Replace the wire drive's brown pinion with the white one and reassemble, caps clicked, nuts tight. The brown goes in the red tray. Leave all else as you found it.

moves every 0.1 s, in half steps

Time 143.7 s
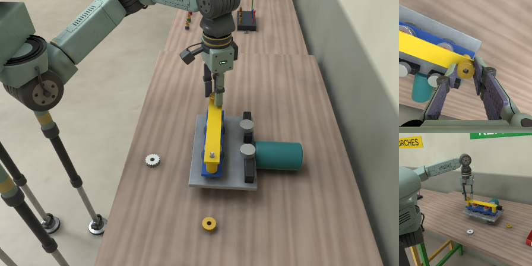C545 R510633415500600500460500592030e451592480

R500500500500388500500e490480498
R500500500500390500500e498494499
R500500500500390500500e502504501
R500500500500390500500e500500500
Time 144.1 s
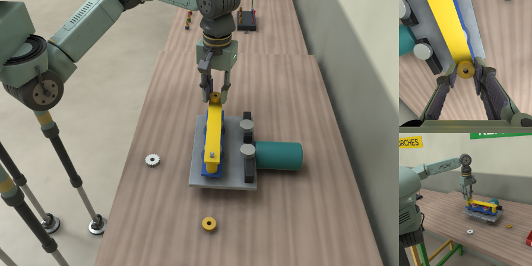C545 R510633415500600500405500531030e450590480

R500498500500388500500e500500500
R498498499500388500500e497496501
R498498499498390499500e499500502
R498498499498388499500e496496500
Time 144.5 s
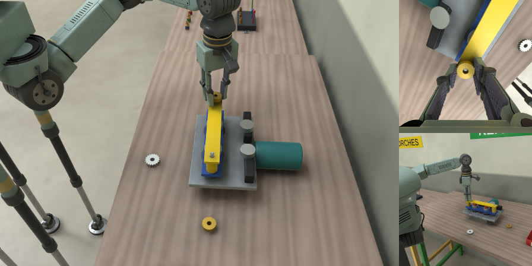C545 R510633415500600500413500451030e450590480

R498500499500388500500e500502500
R498500499499390502500e504506500
R498500499499390502500e502502501
R498500499500390500500e500500500
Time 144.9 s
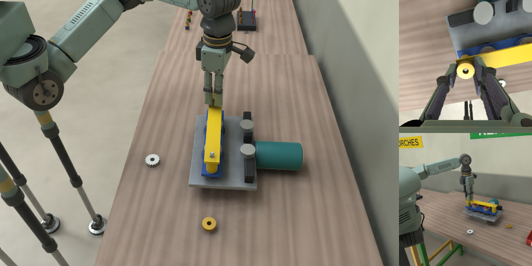C545 R510633415500600500479500402030e450590480

R498500499500390500500e498498499
R498500499500388500500e500500500
R498498499500390500500e501498498
R500498500500390500500e501500498
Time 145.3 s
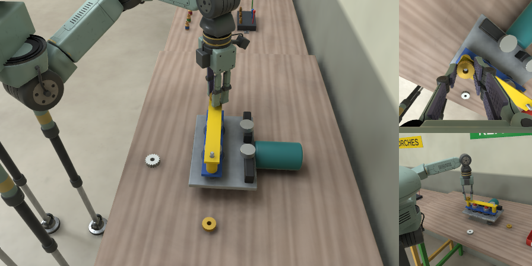C545 R510633415500600500558500418030e450590480

R500498500500388500500e501498498
R500498500500392500500e504506502
R500498500500408500500e502502501
R500500500500428500500
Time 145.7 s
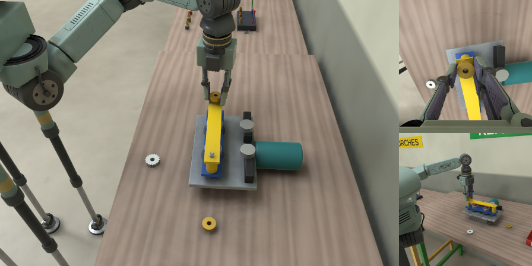C545 R510633415500600500599500483030e450590480

R500500500500458500500
R500500500500486500500
hold
hold
